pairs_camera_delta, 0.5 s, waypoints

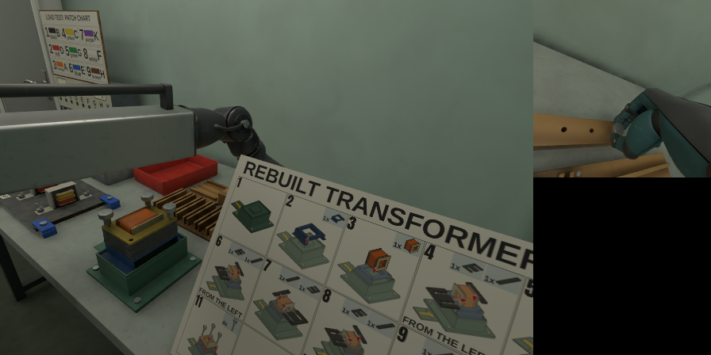R 5 54 679, -7 90 42, 88 -14 45, 14, tips 16 31 122, 24 61 122, 7 60 123, -8 30 75, -17 31 66. Base. Camera 402, 8 -90 -42

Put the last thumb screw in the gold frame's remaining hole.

position x=-4 y=-59 z=-39 rotation rx=-0.2 ry=+2.3 rz=+1.0 grip=-14 thumb thumb_x=+1 thumb_y=+16 thumb_z=-6 index index_x=-1 index_y=-6 index_z=-2 middle middle_x=-1 middle_y=-9 middle_z=-4 ring ring_x=+0 ring_y=-2 ring_z=-7 little little_x=+1 little_y=-1 little_z=-7 | base forward=+0 left=+0 turn_left=+0.0
